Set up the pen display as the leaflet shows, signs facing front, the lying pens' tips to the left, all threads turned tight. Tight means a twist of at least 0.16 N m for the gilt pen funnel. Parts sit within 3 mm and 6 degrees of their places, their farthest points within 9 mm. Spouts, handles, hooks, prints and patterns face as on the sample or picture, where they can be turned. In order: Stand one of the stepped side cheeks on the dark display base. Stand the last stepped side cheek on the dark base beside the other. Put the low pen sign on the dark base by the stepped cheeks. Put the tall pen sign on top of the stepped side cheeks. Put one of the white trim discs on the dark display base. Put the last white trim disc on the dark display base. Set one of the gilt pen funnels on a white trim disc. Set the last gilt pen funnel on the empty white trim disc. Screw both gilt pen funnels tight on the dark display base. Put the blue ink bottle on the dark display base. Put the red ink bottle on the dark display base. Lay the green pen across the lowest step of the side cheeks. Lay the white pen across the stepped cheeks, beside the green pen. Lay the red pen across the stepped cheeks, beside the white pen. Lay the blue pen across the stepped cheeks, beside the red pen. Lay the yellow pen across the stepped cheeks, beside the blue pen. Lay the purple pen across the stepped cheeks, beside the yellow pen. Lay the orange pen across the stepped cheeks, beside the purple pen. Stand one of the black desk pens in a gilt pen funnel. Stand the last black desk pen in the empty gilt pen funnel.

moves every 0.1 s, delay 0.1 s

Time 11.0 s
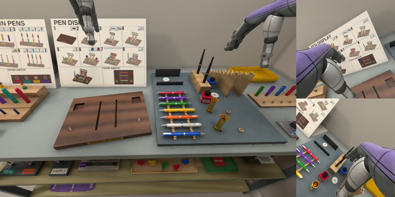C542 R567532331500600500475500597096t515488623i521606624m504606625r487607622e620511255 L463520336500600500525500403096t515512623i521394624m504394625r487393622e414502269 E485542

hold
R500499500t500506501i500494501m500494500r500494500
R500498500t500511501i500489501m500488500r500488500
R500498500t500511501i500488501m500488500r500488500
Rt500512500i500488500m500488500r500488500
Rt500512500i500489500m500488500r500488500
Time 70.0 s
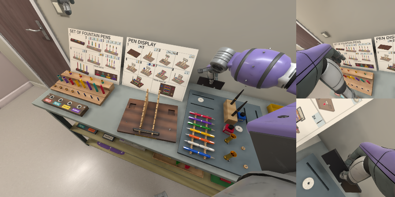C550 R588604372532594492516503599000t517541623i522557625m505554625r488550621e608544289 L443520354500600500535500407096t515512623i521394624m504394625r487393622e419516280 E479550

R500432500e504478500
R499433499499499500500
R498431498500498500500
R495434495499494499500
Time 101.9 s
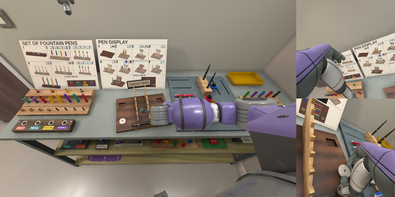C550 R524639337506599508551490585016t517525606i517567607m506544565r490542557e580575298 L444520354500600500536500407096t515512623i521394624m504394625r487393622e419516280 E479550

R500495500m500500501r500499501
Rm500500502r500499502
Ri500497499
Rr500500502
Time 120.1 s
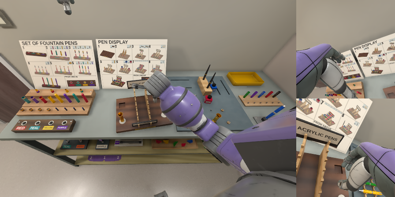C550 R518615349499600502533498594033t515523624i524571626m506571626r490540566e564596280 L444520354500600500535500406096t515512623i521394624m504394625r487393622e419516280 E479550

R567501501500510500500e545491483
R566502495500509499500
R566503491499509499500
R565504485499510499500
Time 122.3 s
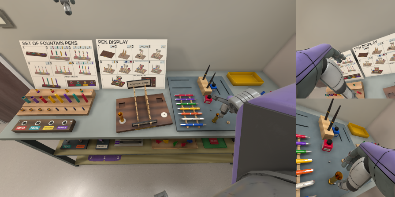C550 R589621328500600500564500577033t515523624i524571626m506571626r490540566e600584238 L443521354500600500535500407096t515512623i523394624m506394625r489459583e419516280 E479550

Lr501502487
Lr500500495
R500501500 L500501500t500497501i501506501m500503500r500500497
R500506500 L502508498500501500500t500492501i501511501m500508500e494503498
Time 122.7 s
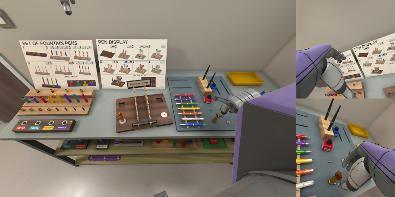C550 R589621328500600500564500577033t515523624i524571626m506571626r490540566e600584238 L443521354500600500535500406096t515512623i523396625m506394625r490460567e419516280 E479550

R499513501 L505517496500502500500t500488501i500514501m500512500e489507495
R499519501 L508534492500504500500t500488500i500512500m500512500e485520494
R499521501t500503500i500496500m500496500 L512547489500505500500t500489500i500511500m500512500e483532493
R500520500t500505500i500494500m500494500 L513559488500506500500t500488500i500511500m500512500
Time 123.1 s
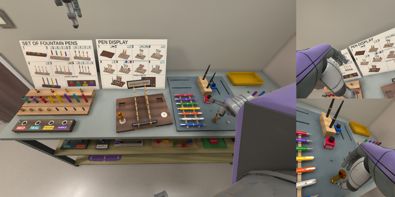C550 R589628328500600500564500577032t515523624i524570626m506570626r490540566e598585237 L447534351500600500531500405071t515497624i524413626m506409625r490460566e413524277 E479550

R499515500i500494500m500494500 L514560487500507500500t500486500i500512500m500512500
R499508500t500504500i500493500m500494500 L515561487500507500500t500488500i500512500m500512500
Rt500504500i500493500m500494500 L514561487499506500500t500489500i500511500m500512500
Rt500504500i500493499m500494499 L514562487499506500500t500491500i500506500m500511500
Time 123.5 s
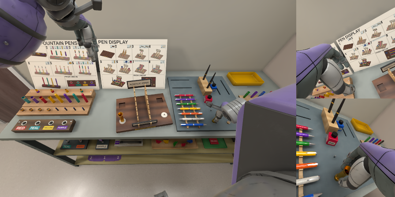C550 R589632328500600500564500577018t515529624i524561626m506562626r490540566e597586237 L453560346500600500521500402041t515482624i524428626m506425625r490460566e408541273 E479550

Rt500504500i500493499m500494499 L514562487500507499500t500492500i500504500m500505500e494534485
Rt500504500i500494500m500494500 L514563487500507499500t500497500m500503500e495532484
Rt501500500i499500500 L514563487500506500500t500501500i500502500
Rt501503499i499499499m500500499 L515563487500506500500t500496499i500503499m500504499r500500499
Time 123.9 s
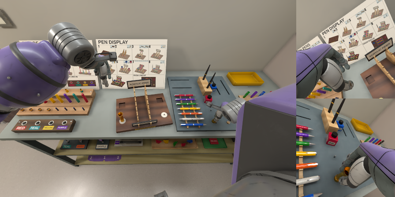C550 R589632328500600500564500577011t515530625i524556626m506556626r490540566e597586237 L459587340500600500512500401030t515476624i524432626m506431625r490460566e407556267 E479550

R501499500t501508498i499497498m500499498r500500499 L515562488500506500500t500498500i500500499m500501500
R501495500t500512497i499494498m500498498r500500497 L513560488500506500500i500499500
R500489501m500496498 L511553489500505500500e504522487
R497485503500498500500r500500497 L508541492500504500500r500500501
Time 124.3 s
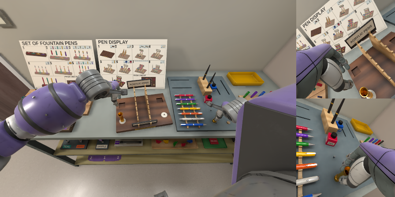C550 R589630328500600500564500577009t515532624i524557625m506557625r490540563e598586237 L465612335500600500503500400028t515474624i524432625m506432625r490460566e408568260 E479550

R492484508500497500500i499494498m500495498r500500497 L504525496
R481485520500492500500t501510497 L502512498500501500500
R468486531500486500500r500500497
R456488535500480500500t501511497i499494498r500501497e502497542
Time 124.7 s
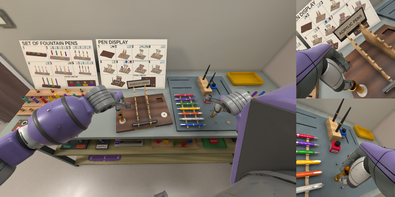C550 R581623336500600500554500584009t515532624i524556625m506556625r490540560e598586246 L466619334500600500501500400028t515474624i524432625m506432625r490460566e409571259 E479550

R449492532500475500500
R442495525500468501500r500501498
R439497517500462501500
R438499506500455501500
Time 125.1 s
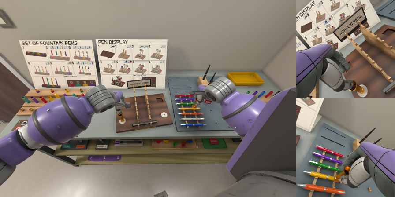C550 R555621347501600500505500600009t514533624i524556625m506556625r490542557e598583262 L466618334500600500501500400028t515474624i524432625m506432625r490460566e409571259 E479550

R440501497500450501500r500501499
R445503489500447501500
R451505484500446501500
R458506481500447501500
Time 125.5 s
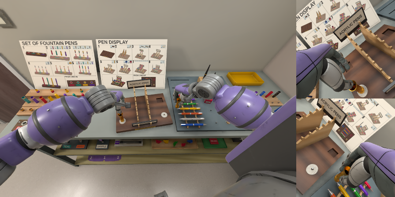C550 R535622343501600499442501582009t514533624i524556625m506556625r490543556e602576272 L466618334500600500501500400028t515474624i524432625m506432625r490460566e409571259 E479550

R466506482500451501500
R475505486500462502500
R484504491500475502500
R492502495500487501500
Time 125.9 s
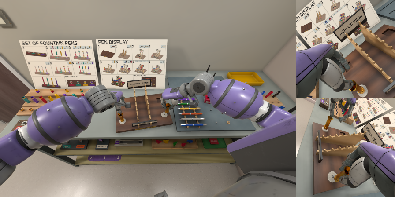C550 R524624338500600500408500539009t514533624i524556625m506556625r490543556e600572279 L466618334500600500501500400028t515474624i524432625m506432625r490460566e409571259 E479550

hold
hold
hold
R498504500499500502500
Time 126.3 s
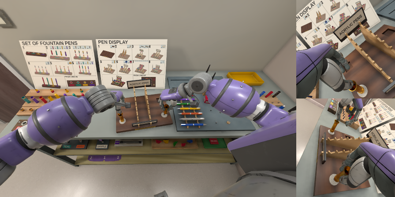C550 R523624337500600500407500536009t514533624i524556625m506556625r490543556e600572280 L466618334500600500501500400028t515474624i524432625m506432625r490460566e409571259 E479550

R497507501
R498508501499500501500
R499506501t502511497i498493498
R500506500
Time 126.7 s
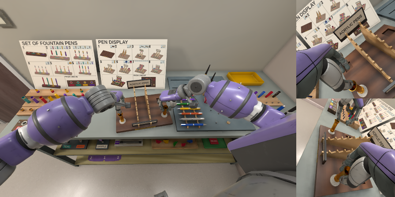C550 R523627338498600499407499536009t514533624i524556626m506556625r490543556e598574280 L466618334500600500501500400028t515474624i524432625m506432625r490460566e409571259 E479550

R500505500500501500500
R500503500500510501500
R500501500500521501500e501508486
R500501499500531500500 L500500500
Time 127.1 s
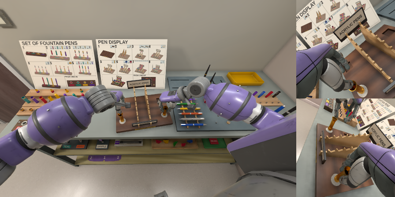C550 R522628338497600499413498549009t514532624i524556626m506556625r490543556e599576277 L466618334500600500501500400028t515474624i524432625m506432625r490460566e409571259 E479550

R500500500500538500500
R500500500500541500500
R500500500500542500500
R500500500500542500500
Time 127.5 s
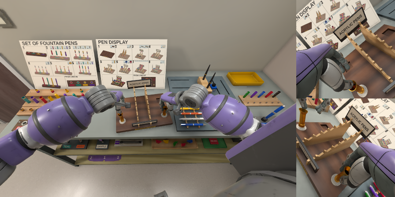C550 R522628338497600500460499592009t514533624i524556626m506557625r490543556e592587267 L466619334500600500501500400028t515474624i524432625m506432625r490460566e409571259 E479550

R500500500500542500500
R500499500500535500500t504511497
R500499500500527499500
R500500500500516499500
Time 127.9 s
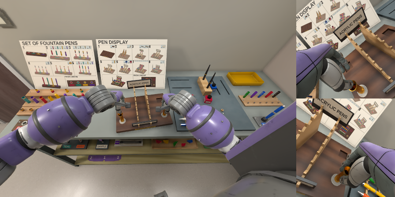C550 R523628338497600501502499600009t514532624i524556626m506556625r490543556e577598262 L466619334500600500501500400028t515474624i524432625m506432625r490460566e409571259 E479550

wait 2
Rt503508498i499495498m500496498
Rt501503499i500498499m500499499
Rt500499500i500501500m500501500
Rt500499500i500501500m500501500
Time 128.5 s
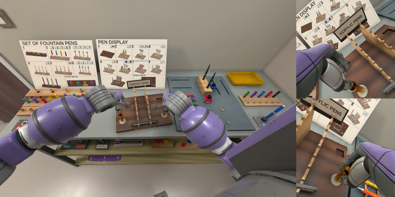C550 R523628338498600502508499600012t514530624i524557626m507558625r490543556e575599262 L466619334500600500501500400028t515474624i524432625m506432625r490460566e409571259 E479550

Rt500498500i499502500m500502500
Rt500498500i500503500m500503500
Rt500495500i500508500m500507500r500499501
Rt501492500i500512500m500511500r500499505
Rt501495500r500498506
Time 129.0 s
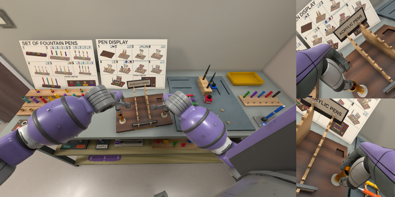C550 R523628338498600502508499600024t514526624i524565626m507565625r490542558e575599262 L466619334500600500501500400028t515474624i524432625m506432625r490460566e409571259 E479550

Ri500505500r500498506
Rr500499505
hold
R500498500r500500502
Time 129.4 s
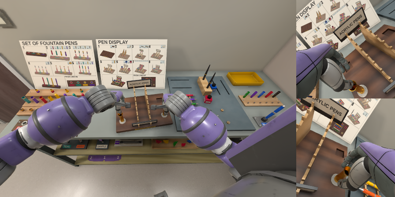C550 R523628338498600502508499600032t515523624i524570626m507570625r490540565e575599262 L466619334500600500501500400028t515474624i524432625m506432625r490460566e409571259 E479550

R500492500r500500501
R500485500
R500481500
R500483502500498500500
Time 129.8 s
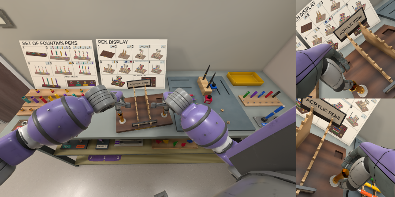C550 R523623338498600502508499600032t515523624i524570626m507570625r490540566e574599263 L466619334500600500501500400028t515474624i524432625m506432625r490460566e409571259 E479550

R498489511499486499500
R496496518499473498500t500502500i500498500m500498500
R495500514499461498500t500505499i500496499
R493501503500455499500t500502500i500499499
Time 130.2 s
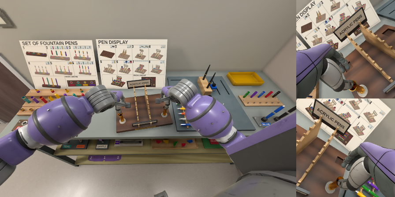C550 R521620343500600500473500596028t515525624i524568626m507569625r490540566e581593271 L466619334500600500501500400028t515474624i524432625m506432625r490460566e409571259 E479550

R492500496500453500500
R492500494500452500500i500501500
R494500494500455500500e517476519
R496500493500457501500e508482518
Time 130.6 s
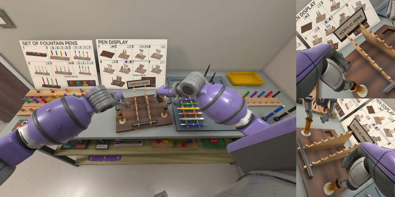C550 R518620341501600500419501558028t515526624i524568625m507568625r490540566e592582278 L466619334500600500501500400028t515474624i524432625m506432625r490460566e409571259 E479550

R497500492499458501500e501487519
R498500492500457500500e494490521
R499501492500456500500
R500501492499455500500 L499501500500498500500
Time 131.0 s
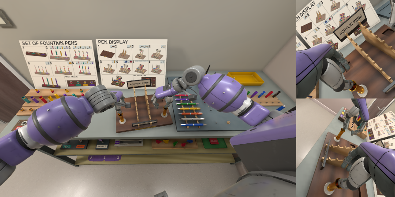C550 R517620337500600501400500499028t515526624i524568625m507568625r490540566e590577287 L466618334500600500501500400028t515474624i524432625m506432625r490460566e409571259 E479550

R502502491499454500500 L497506500500490500500
R503503492500453500500 L494508500500479500500
R505503493500452500500 L493507499500470500500
R506503493500451499500 L493503498500465500500e521511507
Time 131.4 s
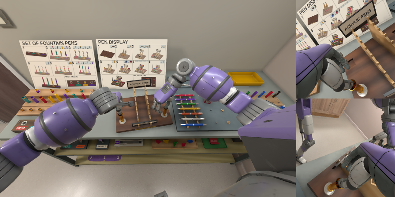C550 R518621334499600500423499436028t515526624i524568625m507568625r490540566e581575297 L464621334500600500528500404028t515474624i524432625m506432625r490460566e414575259 E479550

R507504495501452499500e477487524 L494502497500464500500e524509509
R507504496501453499500e484476526 L494502497500464500500e526509509
R508503498500457499500e488473525 L496503496500467500500e526509508
R508503499500465499500e490477520 L497503496500473501500e522507507
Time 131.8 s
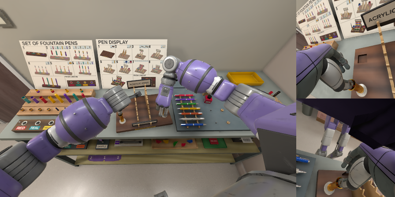C550 R521622332500600500480500402028t515526624i524568625m507568625r490540566e574567307 L461622332501600500572499430028t515474624i524432625m506432625r490460566e424579263 E479550

R504502499500480500500e494487511 L498502497500485501500
hold
hold
hold
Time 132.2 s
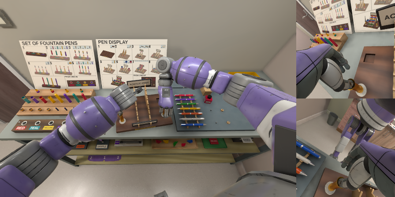C550 R523623332499600500498500400028t515526624i524568625m507568625r490540566e572564310 L461622332500600500580500441028t515474624i524432625m506432625r490460566e427580263 E479550

R500506500 L500505500
R500511500500502500500 L501510501500502500500
R497509500500514500500 L503509503500516500500
R494507500499529500500t500498500 L504506504499533500500t500501500
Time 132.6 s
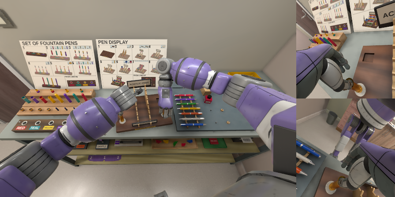C550 R522624333499600501490501401026t515527624i524568625m507568625r490540566e573565309 L461624333500600501575500433027t514473624i524432625m506432625r490460566e426580263 E479550

R492506502499540500500 L506506505499546500500e465489489
R492506504499547500500 L508506505500554500500e461483488
R492506505499550501500t499498501 L510505502500557500500t501502501e464480489
R493506507499552501500 L510505500500559500500t502502501e469477493
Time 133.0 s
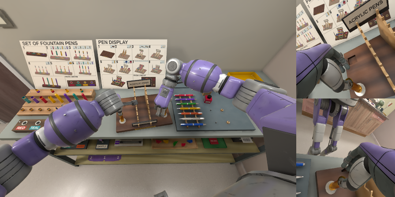C550 R519625334500600501433501426027t515526623i524568625m507568625r490540566e582566304 L465624335500600499511499401027t514473624i524432625m506432625r490460566e412573259 E479550

R495506508499551501500 L510505498501556500500e475476498
R497506509499550502500 L508505497501550499500t502503501
R498506510499549502500t500498501 L506505496500545499500t502504501
R499506509499546502500e522491484 L505505496500540500500
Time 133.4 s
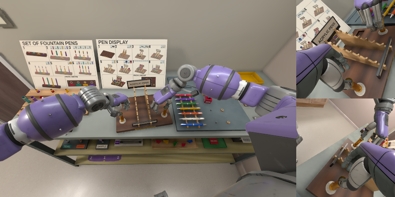C550 R517624338501600501400501498027t515526624i524568625m507568625r490540566e594564295 L469624333499600499436499423027t515473624i524432625m506432625r490460566e404563261 E479550

R501506508499543502500t500497502 L504505495500538500500
R502506507499540502500t500497502 L503505494500537499500t501504502
R503506506500538501500 L503505493500540499500t501505502
R504506506500537501500t500496501 L502505492500543499500
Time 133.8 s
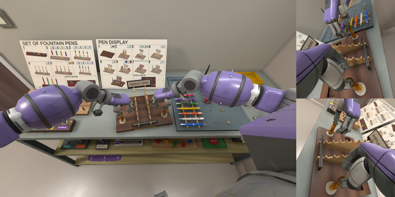C550 R518624341501600500412501547026t514527625i524568625m507568625r490540566e599562291 L471624331499600500408499462026t516473624i524432625m506432625r490460566e407559266 E479550

R505506506500540502500t501496501 L501505491500548499500t500506501
R506506506500543502500t501495501 L499506490499553499500
R508506505500546501500 L497506489499556499500t500507501
R509506505500550500500t502495501 L495505489499559500500
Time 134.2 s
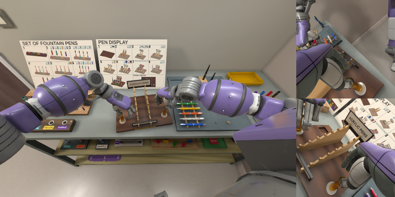C550 R520625343500600499454501589026t514527625i524568625m507568625r490540566e598569287 L471624327500600500406499534026t516473624i524432625m506432625r490460566e420560275 E479550

R510505503501552500500 L493505491500559500500t499507501e548490526
R510505501501551500500t502494500 L491505493499557500500t500507501e547489522
R509505499501546500500 L491505495499551500500t499508501e542492516
R507505498500538500500 L492505497499543500500e533495510
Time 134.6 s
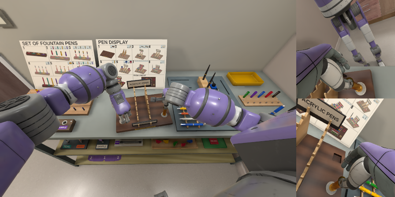C550 R524625343500600500523500597027t515526624i524568625m507568625r490540566e585583285 L468624323500600501460499592027t516473624i524432625m506432625r490460566e438555283 E479550

R504504498500522500500t502494501 L494505499499525500500
Lt499509501
L499504500499502500500
Rt501493502 Lt499510501
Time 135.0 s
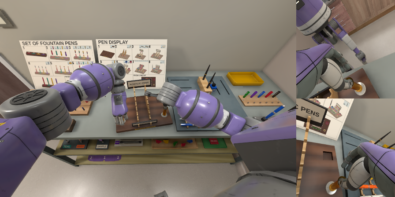C550 R525625343499600500541500591027t515526624i524568625m507568625r490540566e581586285 L466624323500600501481499598027t515473624i524432625m506432625r490460566e442554284 E479550

hold
R499499500 L500499500
R499494500500498500500 L500494500499498500500t499510502
R497492500500485500500t501493501 L502492502500484500500t498509502
R494493501501471500500 L505493503500467500500
